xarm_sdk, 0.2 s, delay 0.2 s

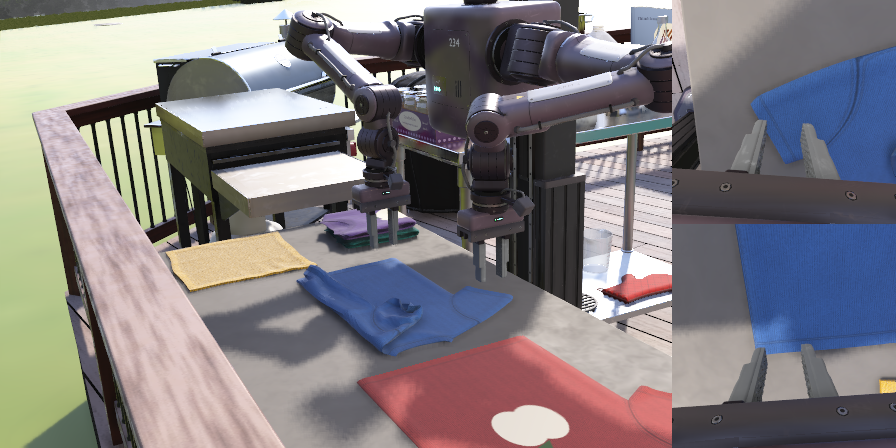R 337 63 857, 0 0 -100, 100 0 0, 33. L 255 334 856, 0 -1 -100, 100 0 0, 33. Base. Camera 987 1435 1375, -35 -89 -30, -92 39 -7
right.set_servo_cartesian([337.1, 63.5, 856.8, 179.9, -0.2, 90.1])
right.set_gripper_position(255)
left.set_servo_cartesian([255.1, 333.9, 856.4, 180.0, 0.3, 90.1])
left.set_gripper_position(254)
base.move(0.0, 0.0, 0.0)

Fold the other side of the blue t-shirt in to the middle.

right.set_servo_cartesian([323.8, 64.3, 831.9, 180.0, -0.3, 90.2])
right.set_gripper_position(232)
left.set_servo_cartesian([239.6, 334.6, 832.2, 179.9, 0.0, 90.1])
left.set_gripper_position(231)
